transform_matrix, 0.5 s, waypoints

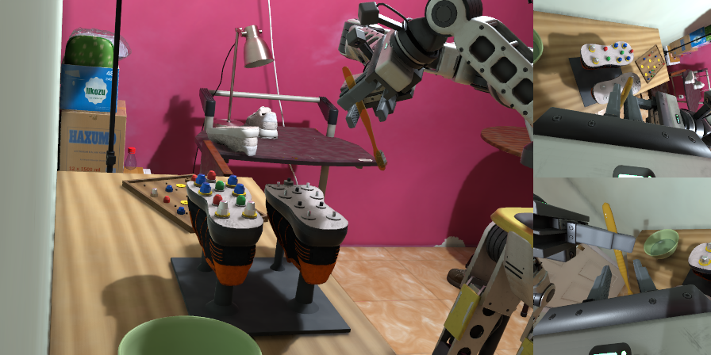R 491 139 1162, 48 80 -36, 70 -60 -39, 40. L 527 141 1188, 38 -59 -71, -44 -79 42, 8. Base. Camera 920 1096 1350, -27 -92 -28, -96 24 12
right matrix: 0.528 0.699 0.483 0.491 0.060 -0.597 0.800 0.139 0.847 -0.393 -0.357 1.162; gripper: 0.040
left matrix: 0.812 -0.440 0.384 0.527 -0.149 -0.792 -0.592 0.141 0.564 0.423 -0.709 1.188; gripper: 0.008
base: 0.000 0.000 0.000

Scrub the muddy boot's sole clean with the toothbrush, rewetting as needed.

right matrix: 0.830 0.353 0.433 0.500 -0.096 -0.674 0.733 0.072 0.550 -0.649 -0.525 1.168
left matrix: 0.647 -0.503 0.573 0.566 -0.160 -0.824 -0.543 0.163 0.746 0.259 -0.614 1.150; gripper: 0.000
